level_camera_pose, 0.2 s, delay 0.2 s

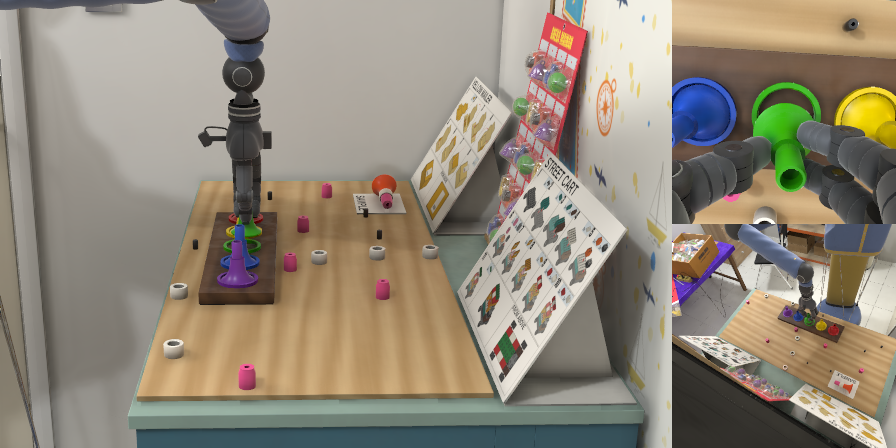R -164 584 1862, 0 100 3, -4 -3 100, 15, tips 0 -20 176, 15 19 178, -15 17 178. Base. Camera 695, 0 31 95, 100 -1 0
R459646715500600503496497600015t500500500i500500500m500500500 B500500500

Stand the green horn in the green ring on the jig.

R459647716501600504496497600000t500510496i500493498m500492497
